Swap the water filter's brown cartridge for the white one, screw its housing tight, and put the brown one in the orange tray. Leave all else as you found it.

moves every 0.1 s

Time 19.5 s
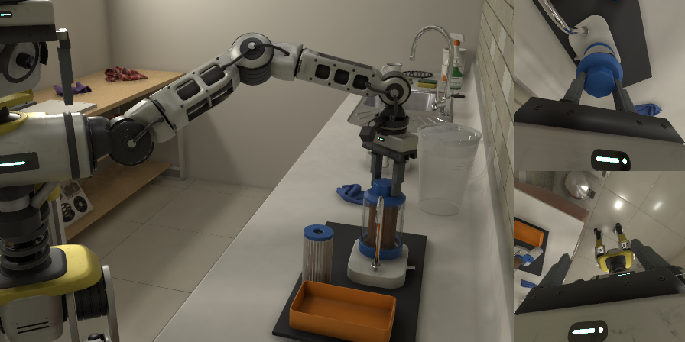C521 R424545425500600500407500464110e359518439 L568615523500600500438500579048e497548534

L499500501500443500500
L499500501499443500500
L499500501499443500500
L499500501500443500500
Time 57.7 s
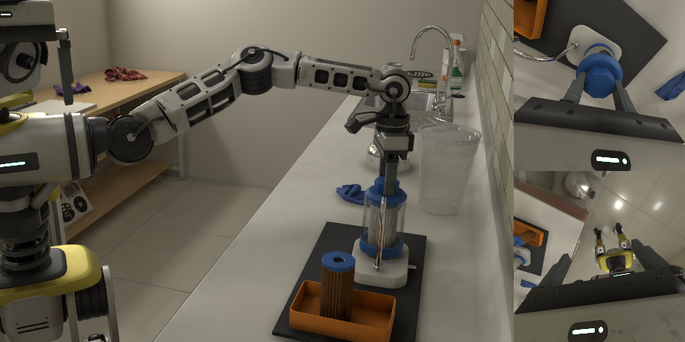C521 R424545425500600500407500464110e359518439 L568614523500600500511500599048e498554540

L501500501500554500500
L501500501500554500500
L501500501500554500500
L501500500500554500500
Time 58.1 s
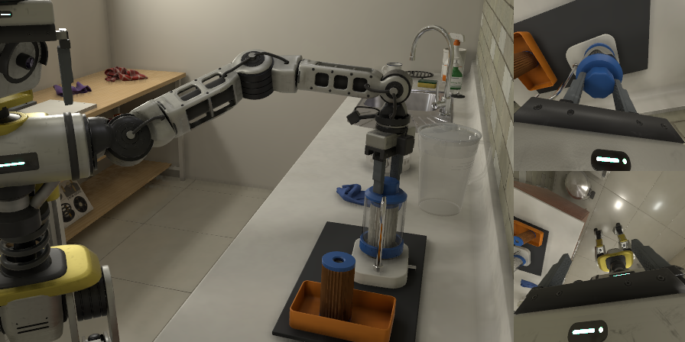C521 R424545425501600500407500464110e359518439 L568614523500600500579500561048e499557541

L501500500500554500500
L501500500500554500500
L501500500500554500500
L501500500500554500500
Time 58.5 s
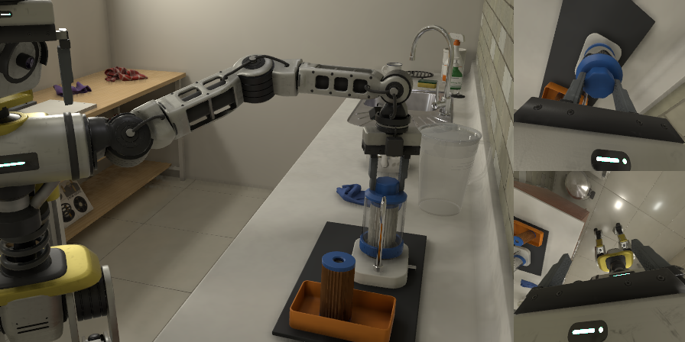C521 R424545425501600500407500464110e359518439 L568615523500600500599500487048e499560542

L501500499500554500500
L501500499500554500500
L501501499500551500513
L501501499500533500500
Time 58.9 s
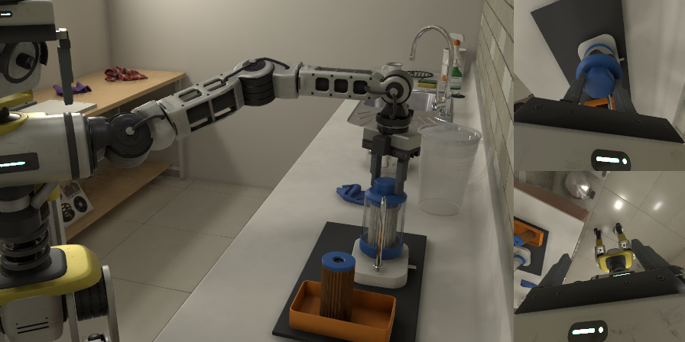C521 R424545425501600500407500464110e359518439 L569615523500600500562500421060e499561543

hold
hold
L499500500500496500500
L499500500500477500500
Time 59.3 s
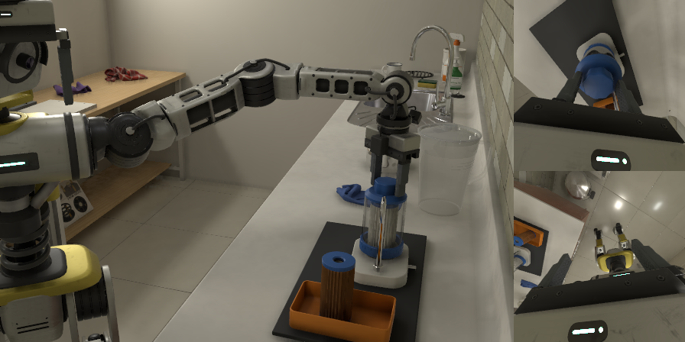C521 R424545425501600500407500464110e359518439 L569615523500600500554500416061e499562543

L499500500500457500500
L499500500500446500500
L500500500500444500500e499498500
L500500500500444500500
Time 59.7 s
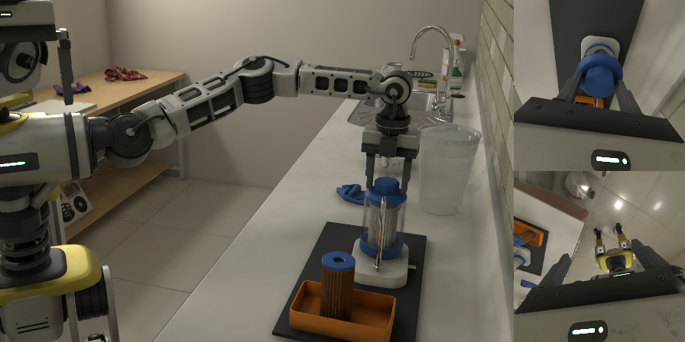C521 R424545425500600500407500464110e359518439 L568615523500600500596500472061e499560542

L500500500500445500500
L500500500500444500500
L500499500500444499500
L500499501500444499500
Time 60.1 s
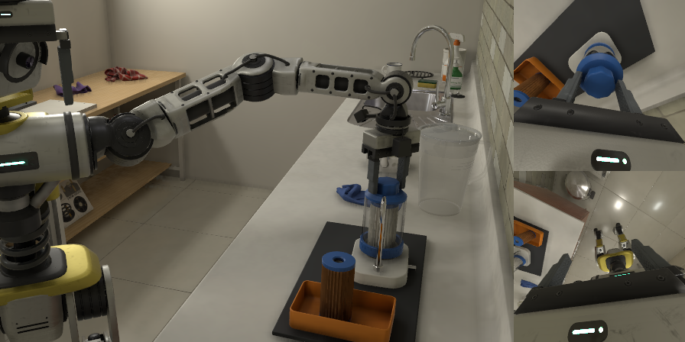C521 R424545425500600500407500464110e359518439 L568615523500600500586500551061e499558541

L500500500500444500500
L500500500500444500500
L500500500500445500500
L500500500500445500500
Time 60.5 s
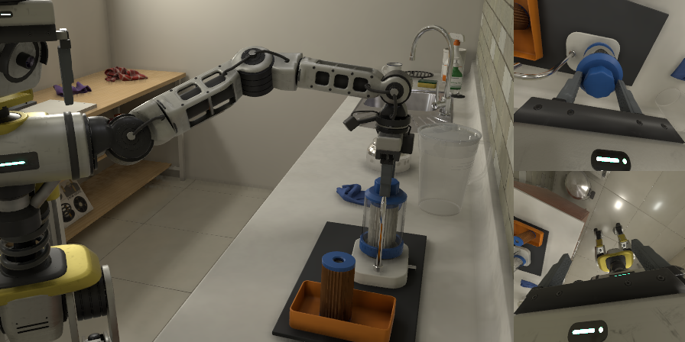C521 R424545425500600500407500464110e359518439 L568615523500600500522500598061e498555540

L500500500500444500500
L500500500500444500500
L500500500500444500500
L500500500500444500500
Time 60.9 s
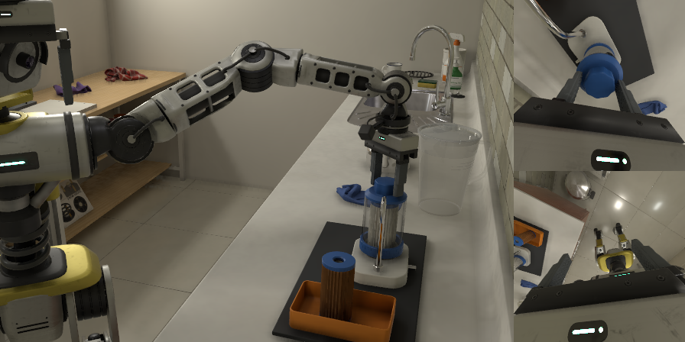C521 R424545425501600500407500464110e359518439 L568615523500600500444500583061e498552537

L500500500500445500500
L500500500500445500500e499495496
L500500500500444500500
L500500500500444500500
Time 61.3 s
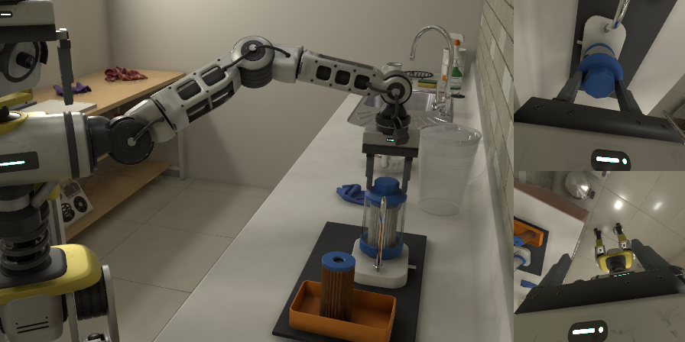C521 R424545425500600500407500464110e359518439 L568615523500600500403500526061e498549535

L500500500500444500500
L500500500500444500500
L500500500500448500500
L500500500500467500500
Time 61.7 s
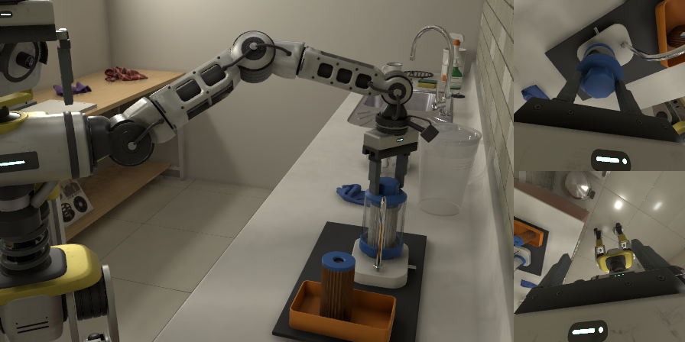C521 R424545425500600500407500464110e359518439 L569615523500600500420500440061e498546531

hold
hold
L500500500500500500476
hold
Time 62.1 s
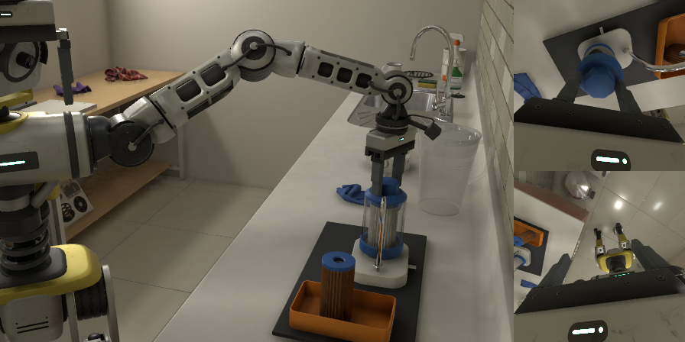C521 R424545425501600500407500464110e359518439 L568615523500600500427500431056e498546530

hold
hold
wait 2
L500500500500523500500
L500501500500546500500
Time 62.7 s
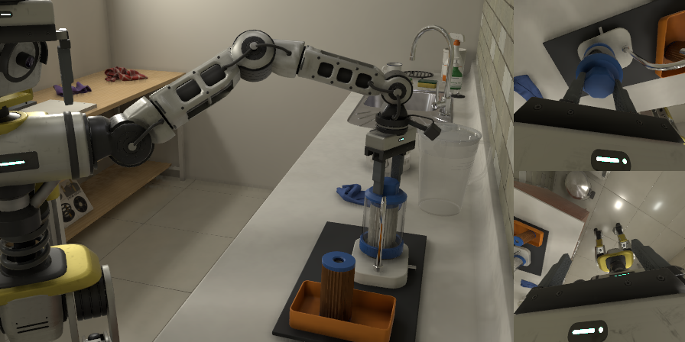C521 R424545425501600500407500464110e358518439 L568615523500600500420500440049e498546531

L500501500500556500500
L500501500500556500500
L500501500500556500500
L500501500500556500500
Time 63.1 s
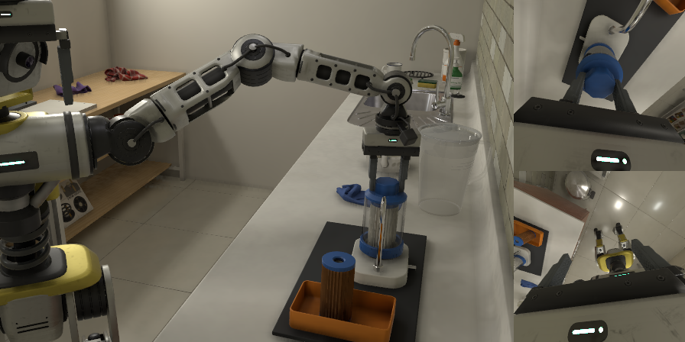C521 R424545425501600500407500464110e358518439 L568615523500600500402500518049e498549535

L500501501500556500500
L500501501500556500500
L500501501500556500500
L500501501500556500500
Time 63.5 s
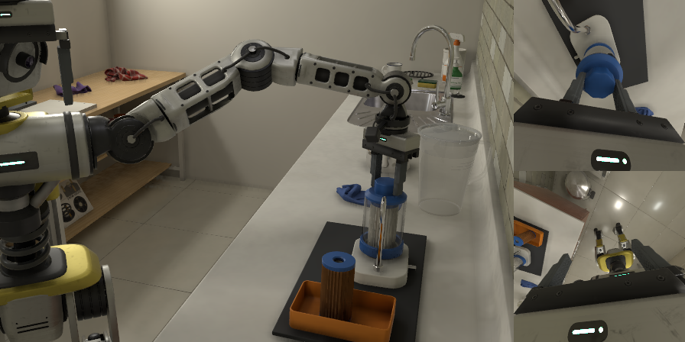C521 R424545425501600500407500464110e358518439 L568615523500600500446500584049e498552538

L500501501500556500500
L500501501500556500500
L500501501500555500500
L501501501500555500500
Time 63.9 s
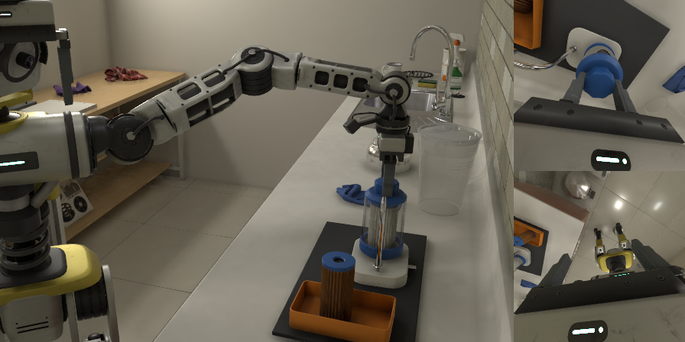C521 R424545425501600500407500464110e358518439 L568615523500600500525500597049e498555540

L501501500500556500500
L501501500500556500500
L501501500500556500500
L501501500500556500500
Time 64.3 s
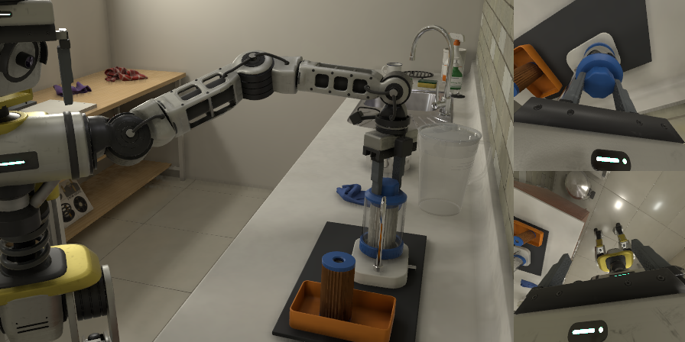C521 R424545425501600500407500464110e358518439 L568615523500600500588500548049e499558542

L501501500500556500500
L501501500500556500500
L501501500500556500500
L501501500500556500500e500508503
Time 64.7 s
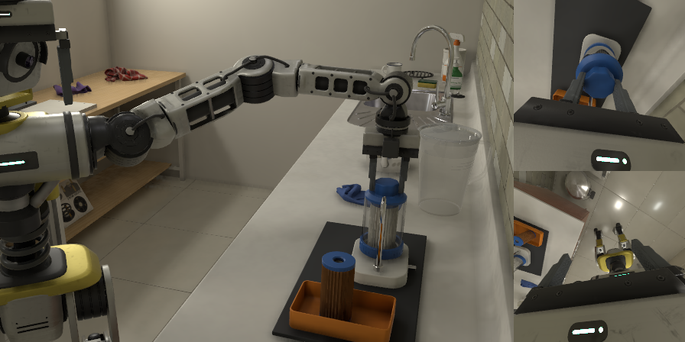C521 R424545425501600500407500464110e358518439 L568615523500600500595500469049e499560542

L500501500500556500500
L500501500500552500513
L500501500500533500500
L500500500500513500500
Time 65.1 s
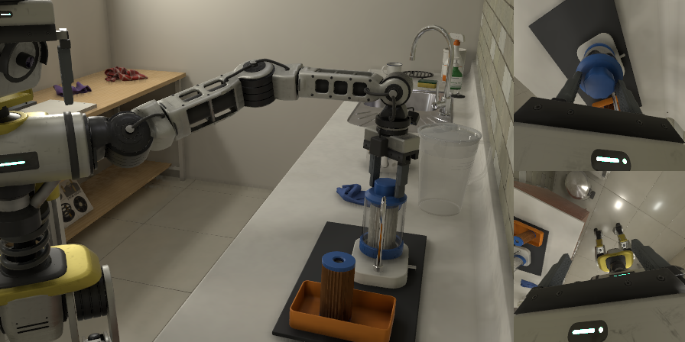C521 R424545425501600500407500464110e359518439 L568616523500600500553500416062e499562543

hold
L500500500500496500500
L500500500500477500500
L500499500500456500500
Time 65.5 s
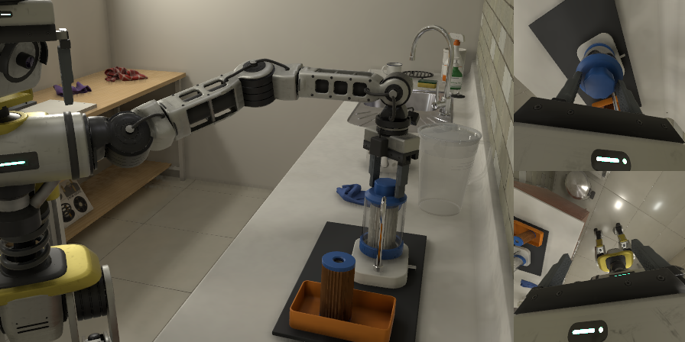C521 R424545425500600500407500464110e359518439 L568616523500600500562500422062e499562543

L500499500500446500500
L500499500500444500500
L500500500500444500500
L500500500500444500500
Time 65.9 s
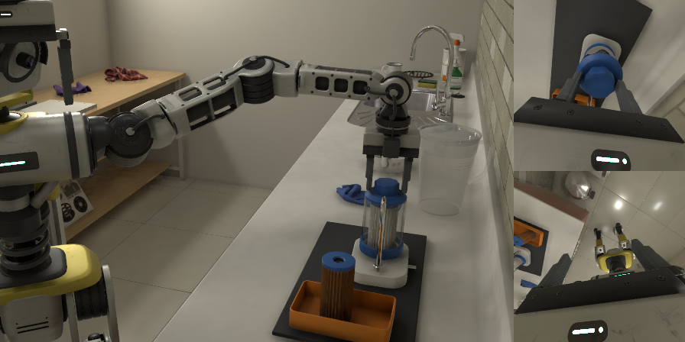C521 R424545425500600500407500464110e359518439 L568615523500600500600500491062e499559542

L500500500500444500500
L500500500500444499500e499497500
L500500500500445500500
L500500500500445500500
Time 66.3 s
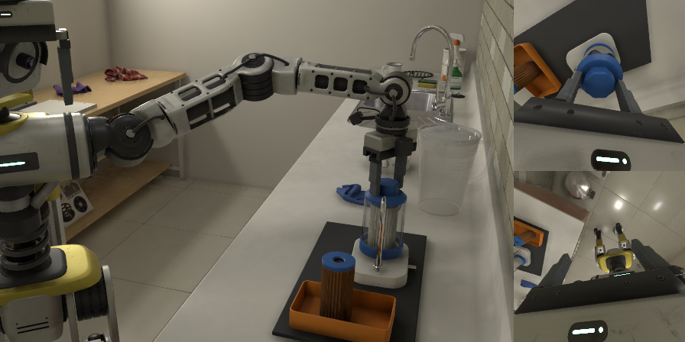C521 R424545425501600500407500464110e359518439 L568615523500600500581500558062e499558541

L500500500500444500500
L500500500500444500500
L500500500500444500500
L500500500500444500500
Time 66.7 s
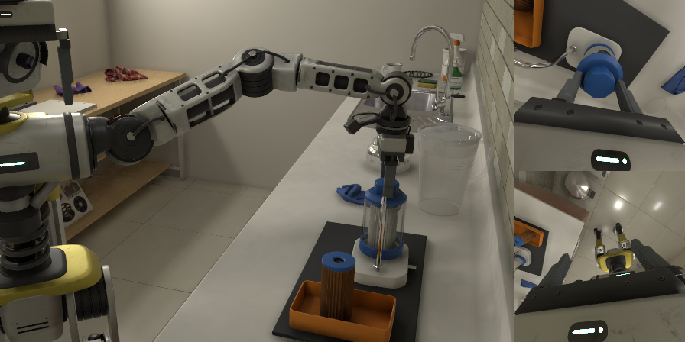C521 R424545425500600500407500464110e359518439 L568615523500600500503500600062e498555540

L500500500500444500500
L500500500500445500500
L500500500500445500500
L500500500500444500500
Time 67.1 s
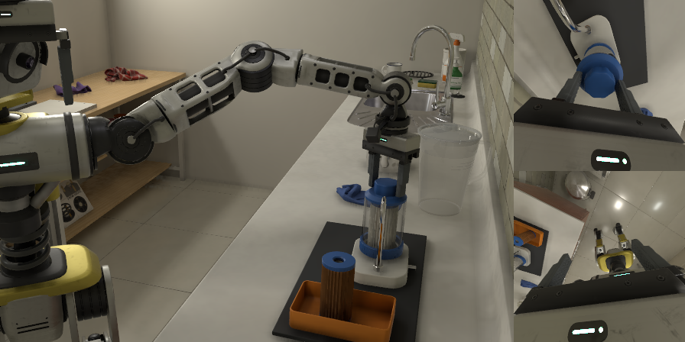C521 R424545425500600500407500464110e359518439 L568615523500600500429500570062e498552537

L500500500500444500500
L500500500500444500500
L500500500500444500500
L500500500500445500500
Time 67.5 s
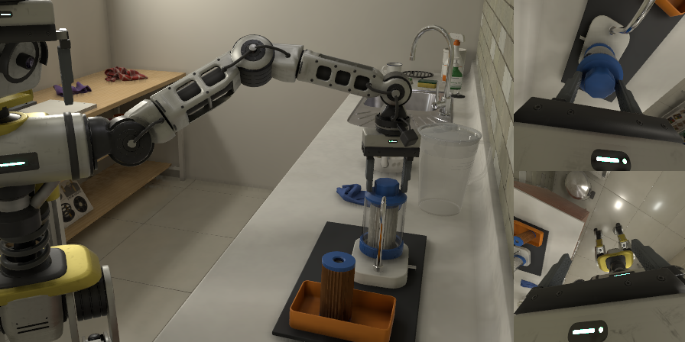C521 R424545425500600500407500464110e359518439 L568615523500600500400500506062e498548534

L500500500500445500500
L500500500500448500500e500496494
L500499500500467500500
L500500500500488500500
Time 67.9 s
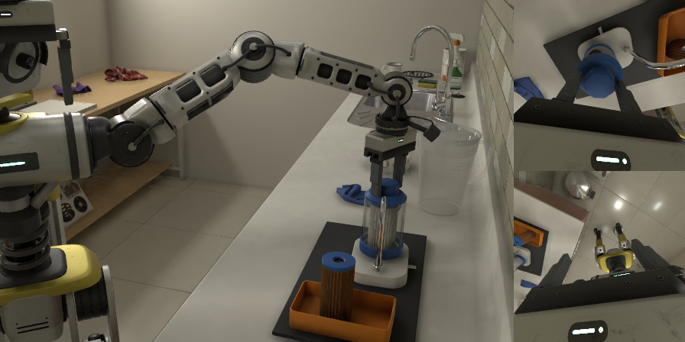C521 R424545425500600500407500464110e359518439 L568615523500600500425501434062e498546531

L500500500500498500500
L500500500500500500476
hold
hold
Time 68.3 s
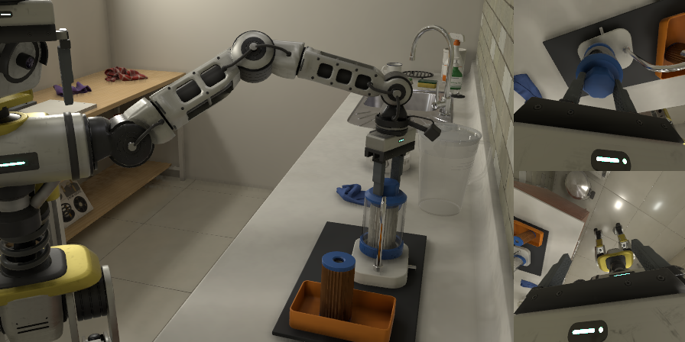C521 R424545425501600500407500464110e359518439 L568615523500600500426501432049e498546531

hold
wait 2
L500500500500523500500
L499501500500546500500
L499501500500555500500
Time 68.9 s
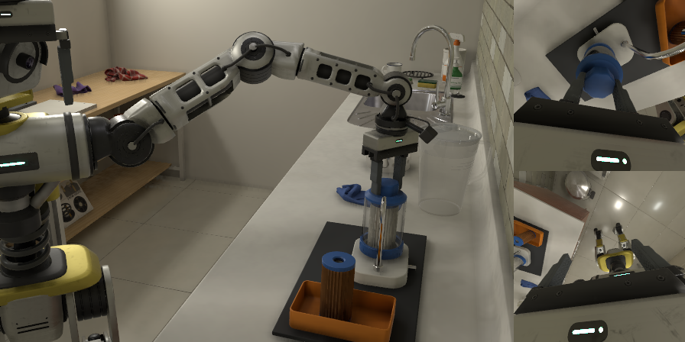C521 R424545425500600500407500464110e359518439 L568615523500600500409501459048e498547533

L499501500500555500500
L499501500500556500500
L500501501500556500500
L500501501500556501500
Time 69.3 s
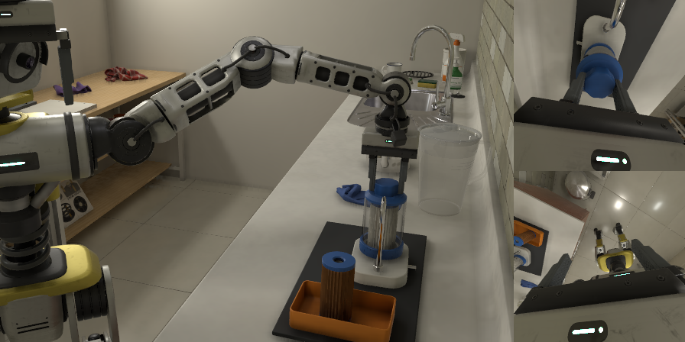C521 R424545425500600500407500464110e359518439 L568615523501600500408501538048e498550536

L500501501500556500500
L500501501500556500500
L500501501500556500500
L500501501500556500500
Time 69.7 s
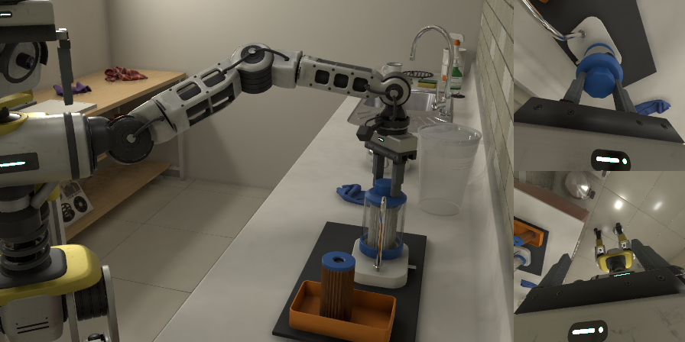C521 R424545425501600500407500464110e359518439 L568616523500600499465501594048e498554539

L500501501500556500500
L500501501501556500500
L501501501501556500500
L501501501501556500500
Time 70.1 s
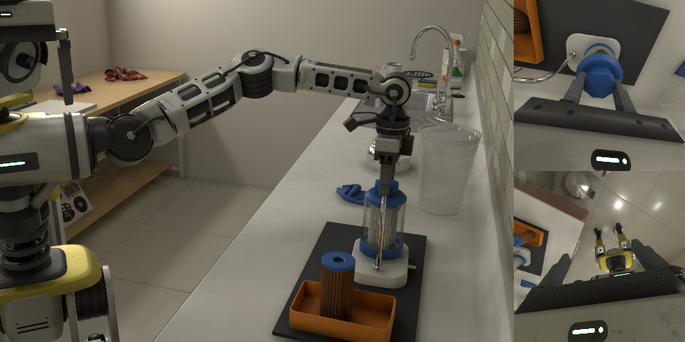C521 R424545425501600500407500464110e359518439 L568616523500600499535501593048e499557541

L501501501500556500500
L501501501500556500500
L501501500500556499500
L501501500500556499500
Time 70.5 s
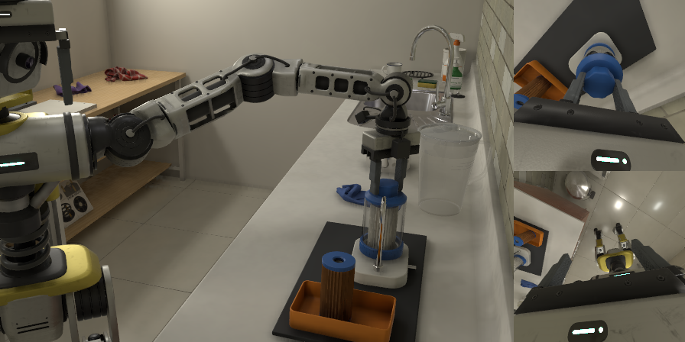C521 R424545425501600500407500464110e359518439 L568616523499600500596501528048e499559542

L501501500500556499500
L501501500500556499500
L501501500500556499500
L501501500500556499500
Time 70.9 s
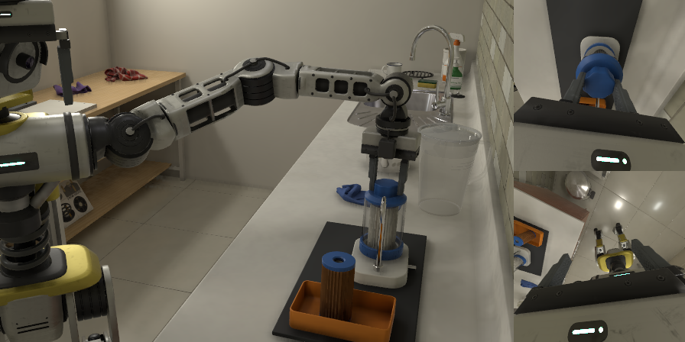C521 R424545425501600500407500464110e359518439 L568616523499600500586501449048e499561543

L501501500500552499513
L501501500500533500500
hold
L500500500500502499500
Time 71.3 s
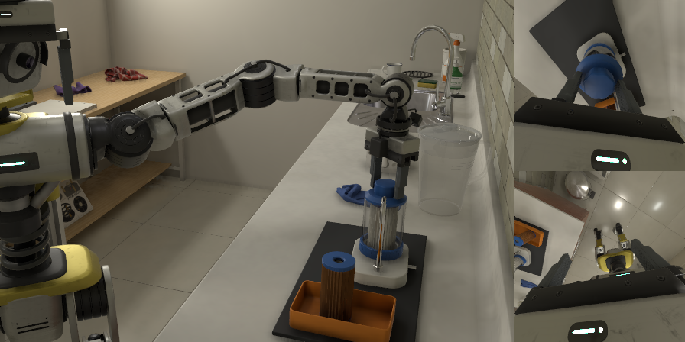C521 R424545425500600500407500464110e359518439 L569616523499600501551501414061e500562543

L500499500500496499500
L500499500499477500500
L500499500499457500500
L500500500500447500500e499498500
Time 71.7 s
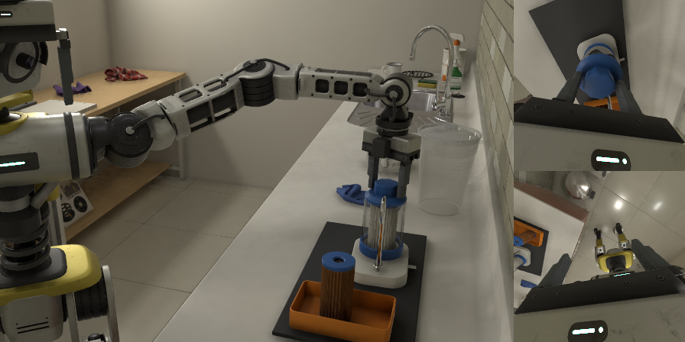C521 R424545425501600500407500464110e359518439 L569616523500600500569500427061e499561543

L499500500500444500500
L500500500500444500500
L500499500500444500500
L500500499500445500500
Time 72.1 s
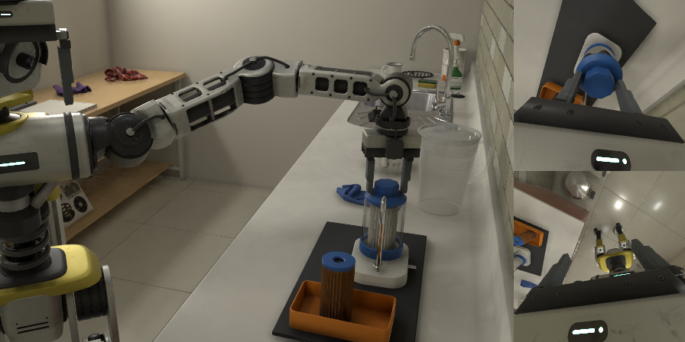C521 R424545425500600500407500464110e359518439 L568616523500600500600500510061e499560542

L500500500500445500500
L500500501500444500500
L500500500500444500500
L500500500500444500500
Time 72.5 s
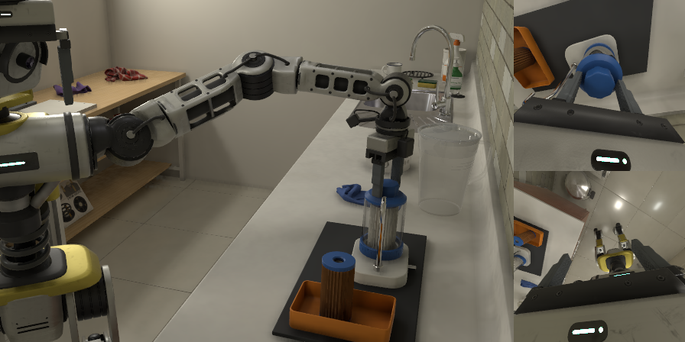C521 R424545425500600500407500464110e359518439 L568616523500600500561500579061e499557541

L500500500500445500500e499496498
L500500500500445500500
L500500499500444500500
L500500500500444500500
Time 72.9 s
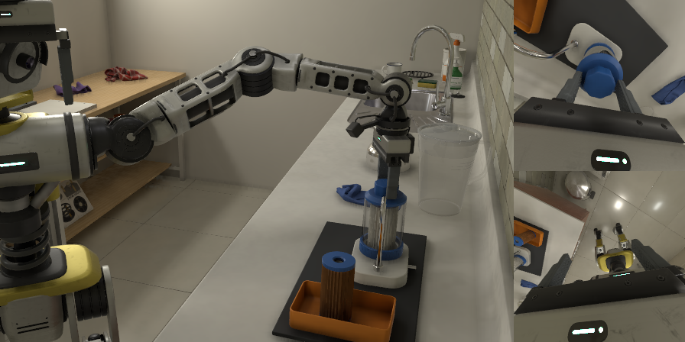C521 R424545425500600500407500464110e359518439 L568616523500600500484500599061e498555539

L500500500500445500500
L500500500500445500500
L500500500500444500500
L500500500500444500500
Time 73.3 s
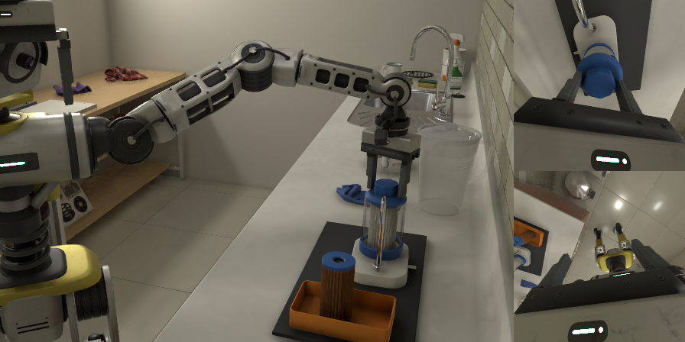C521 R424545425500600500407500464110e359518439 L568616523500600500417500556061e498551537

L500499500500444500500
L500500500500445500500
L500500500500445500500e500495494
L500500500500444500500
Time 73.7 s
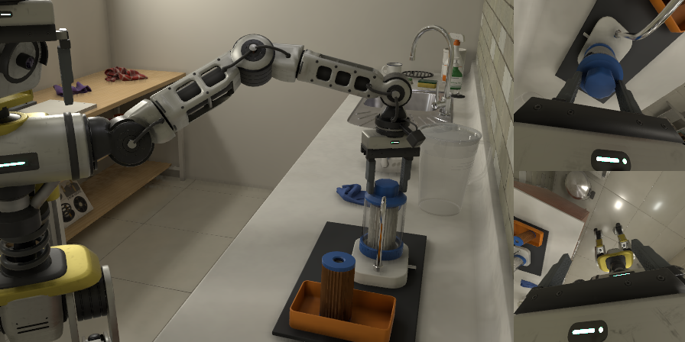C521 R424545425500600500407500464110e359518439 L568616523500600500402500478061e498548534

L500500500500448500500
L500500500500467500500
hold
hold
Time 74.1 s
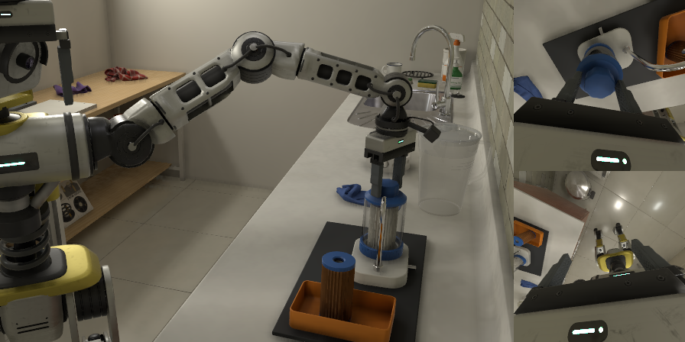C521 R424545425500600500407500464110e359518439 L568616523500600500425501434061e498547531

L500500501500500500476
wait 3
L500500500
hold
hold
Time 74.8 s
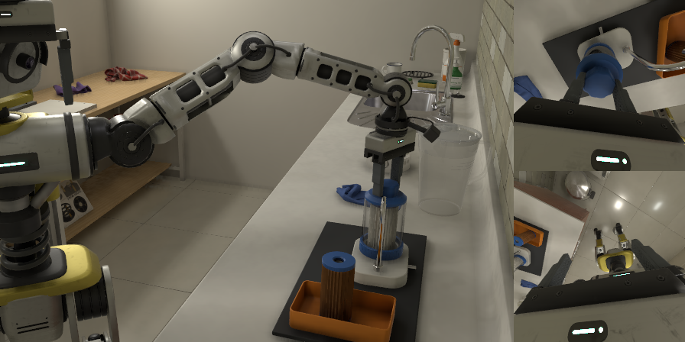C521 R424545425500600500407500464110e359518439 L568616523500600500425500434048e498547531

L500500500500522500500
L500501500500544500500
L500501500500553500500
L500501500500552500500
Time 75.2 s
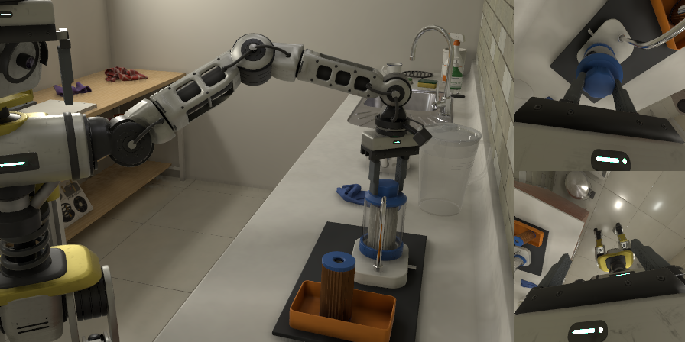C521 R424545425501600500407500464110e359518439 L568616523500600500402500478048e498548534

L500501501500552500500
L500501501500553500500
L500501501500553500500
L500501501500553500500
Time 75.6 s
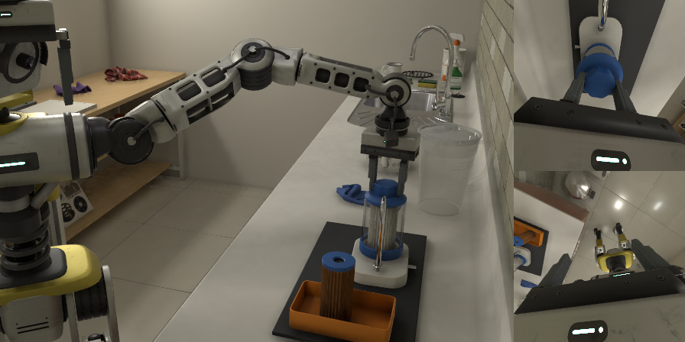C521 R424545425501600500407500464110e359518439 L568616523500600500410500544048e498551537

L500501501500553500500
L500501501500553500500
L500501501500553500500
L500501501500553500500
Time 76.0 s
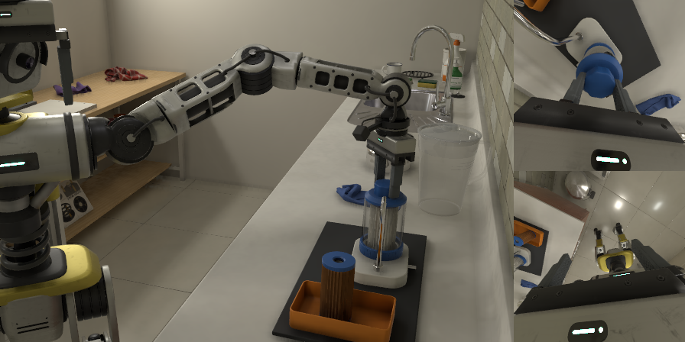C521 R424545425501600500407500464110e359518439 L568616523500600500476500597048e498554539

L500501501500553500500
L500502501500553500500
L500502501500553500500
L501502501500553500500
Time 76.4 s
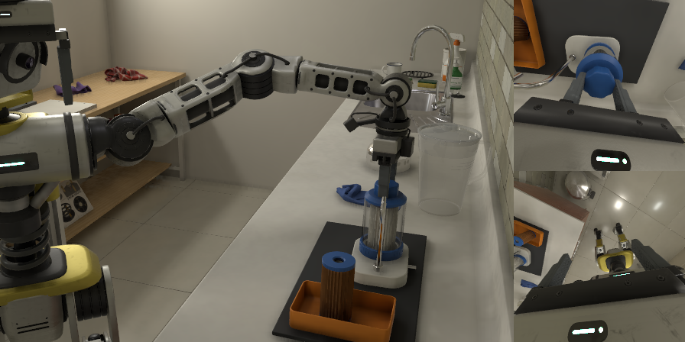C521 R424545425501600500407500464110e359518439 L568616523500600500551500586048e499557541

L501503501500553500500
L501503501500553500500
L501504501500553500500
L501504501500553500500
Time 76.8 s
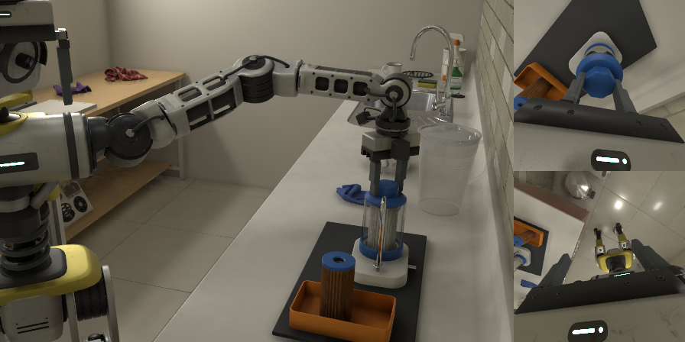C521 R423545425501600500407501464110e359518439 L568616523500600500597501525048e499560542

L501504500500553500500
L501505500500552500500
L501505500500547500500
L501505500500541500500
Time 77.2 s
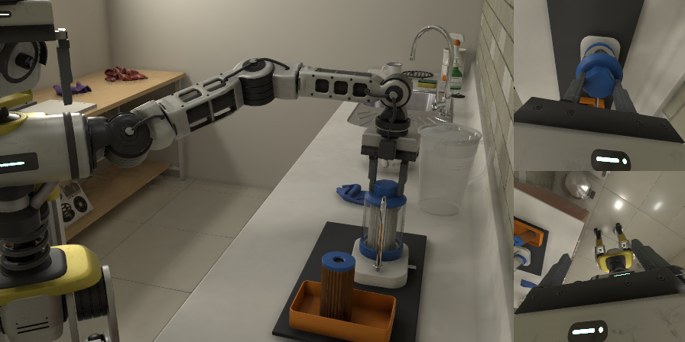C521 R423545425501600500407501464110e359518439 L568616523499600500589500454048e499561542

L501505500500534500500
L501505500500528499500
L501505500500522500500
L501505500500517500500
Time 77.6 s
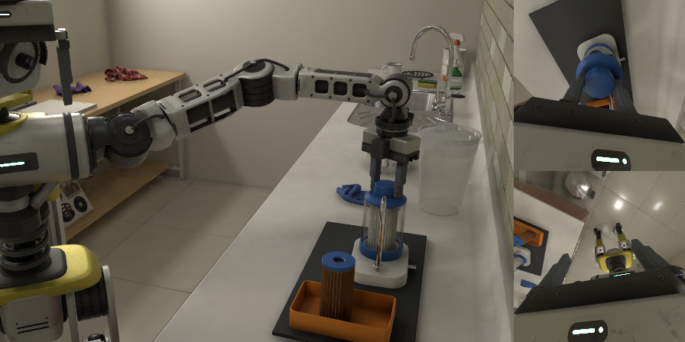C521 R423545425501600500407501464110e359518439 L568616523500600500565500424049e499562543

L500505499500512500500
hold
hold
L500505499500504501537
